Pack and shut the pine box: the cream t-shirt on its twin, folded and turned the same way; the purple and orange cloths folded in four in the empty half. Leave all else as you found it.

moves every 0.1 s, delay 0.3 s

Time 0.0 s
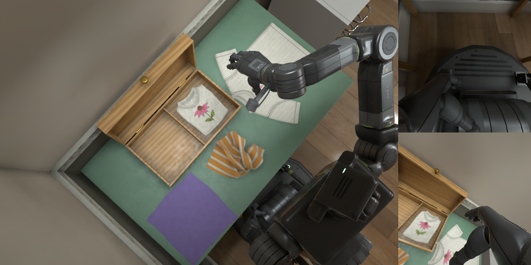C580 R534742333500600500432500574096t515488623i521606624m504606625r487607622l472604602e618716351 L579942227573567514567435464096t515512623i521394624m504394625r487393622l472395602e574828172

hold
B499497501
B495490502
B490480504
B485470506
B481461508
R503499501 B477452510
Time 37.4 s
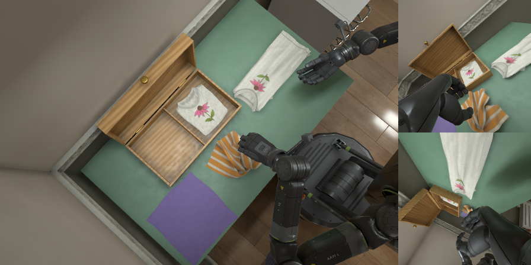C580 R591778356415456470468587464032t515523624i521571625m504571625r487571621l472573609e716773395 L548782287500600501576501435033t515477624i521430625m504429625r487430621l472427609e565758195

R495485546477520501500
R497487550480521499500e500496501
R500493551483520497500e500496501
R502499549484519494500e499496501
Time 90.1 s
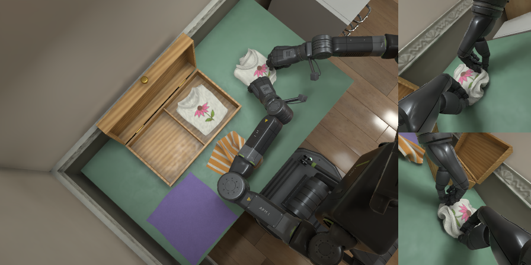C580 R575827372484599500401484500000t515537625i521553626m503549626r487547621l473549609e684775370 L562827350494599515534516407000t513456624i518443625m504454623r487452622l472450609e530787252

Ri497476489
hold
R500500498t505535481 L500499499
R500497498 L499496499
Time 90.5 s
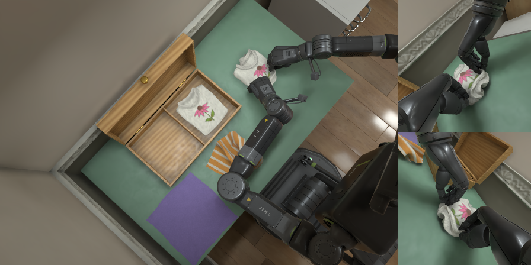C580 R575827373484599500401484500000t515542624i522555627m505543624r487547621l473549609e684775370 L562827350494599515534516407000t513456624i518443625m504454623r487452622l472450609e530787252

R500493498 L499492499
R500489498 L499488498
R501486498 L500485498
R501484499 L500484498
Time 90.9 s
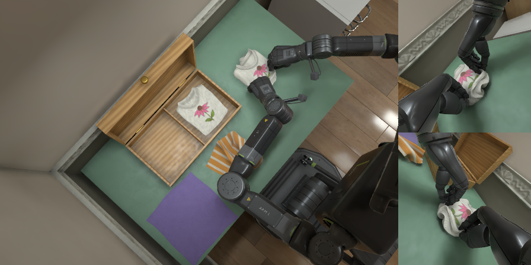C580 R575827372484599500401484500000t515542624i522556627m505543624r487547621l473549609e684775370 L561826350494599515534516407000t513456624i518443625m504454623r487452622l472450609e530786252

R501485499 L500486498
R500487500 L500488498e498491503
R500491499 L499491499
R500495499 L500494499
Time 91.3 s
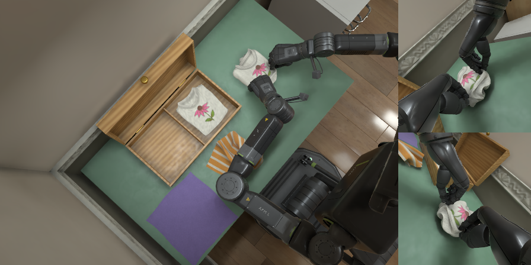C580 R575821372484599500401484499000t515543624i523556627m505543624r487547621l473549609e684773371 L561821350494599515534516407000t514455623i518443626m504454623r487452622l472450609e529784253

hold
hold
L500499499
R500498499
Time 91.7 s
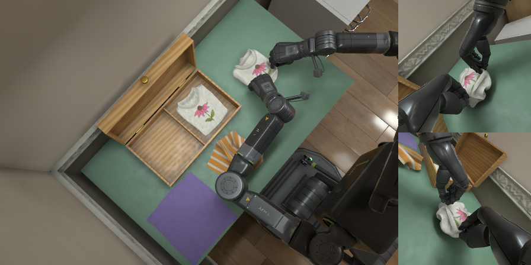C580 R575819373484599500401484500000t515543624i523556627m505543624r487547621l473549609e684773371 L561819350494599515534516407000t514455623i518442626m504454623r487452622l472450609e529782253

R500495499 L499496500
R499491500500501500500 L498492500
R499488501500502500500 L497487501500501500500
R498485501500502500500 L496485501
R498483501500502500500 L496483502500501500500
R497481501500503500500 L496482502
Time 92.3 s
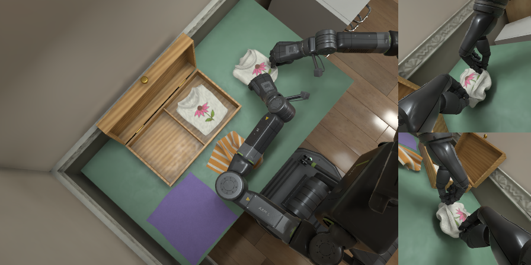C580 R575817373484599500401484500000t515543624i523556627m505543624r487547621l473549609e684772371 L561817350495599515534516407000t514455623i518442626m504454623r487452622l472450609e528781254

R497480502500503500500 L495480502500501500500
R497479502500503500500 L495479502500501500500
R497478502501503500500e495490503 L494478503500501500500
R497476502501503500500 L494476503e498485503
